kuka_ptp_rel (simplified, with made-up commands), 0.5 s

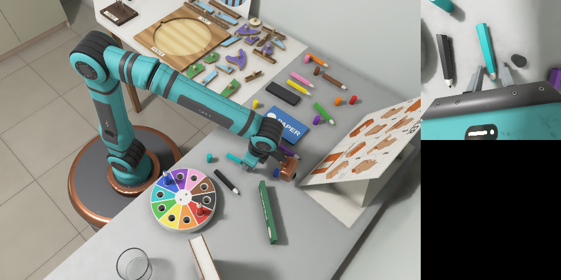R joints -3 1 109 2 81 12, 605 41 26, -19 3 -98, 15 99 0, 34. Base. Camera 704 -513 1027, -22 50 -84, 92 39 -1

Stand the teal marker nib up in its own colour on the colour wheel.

PTP_REL {A1 0.01, A2 0.13, A3 0.27, A4 0.00, A5 -0.40, A6 -0.02}
